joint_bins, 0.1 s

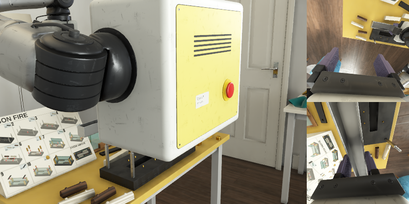R joints 55 49 -58 106 69 -99 -42, 501 -277 1046, 0 0 -100, -100 -2 0, 38. L joints 109 11 -85 95 109 -96 86, 446 -44 1313, 0 0 -100, 0 -100 0, 94. Torso joints 458. Base. Camera -336 508 1369, 60 -77 -23, -79 -61 -3

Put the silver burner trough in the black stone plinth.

123 143 129 134 132 135 121 4 128 128 128 128 128 128 128 255 128 128 128 128
